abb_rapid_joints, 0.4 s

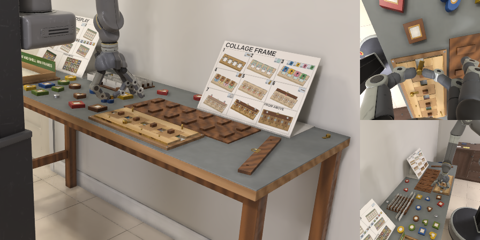R joints -11 49 -4 124 17 4 13, 477 48 70, 6 -2 -100, 92 -40 6, 12, tips 0 -20 158, 30 105 171, 0 15 160, -30 108 170. Torso joints 923. Base. Camera -802 -980 539, 82 47 -32, 51 -86 6
MoveAbsJ [-11.4,49.4,-3.9,124.0,17.5,4.4,12.8], vmax, fine, tool0;
g_MoveTo 11.7;
Set_thumb [0.0,-20.0,157.6];
Set_index [30.3,105.5,170.8];
Set_middle [0.0,14.9,159.7];
Set_ring [-30.3,107.8,169.5];
Set_torso [923.3];
Set_base [0.0,0.0,0.0];

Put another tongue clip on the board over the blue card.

MoveAbsJ [-11.7,49.0,-6.4,129.1,41.4,2.2,37.5], vmax, fine, tool0;
g_MoveTo 0.0;
Set_thumb [0.0,-18.1,156.7];
Set_index [30.3,105.3,170.9];
Set_middle [0.0,11.7,158.3];
Set_ring [-30.3,105.3,171.3];
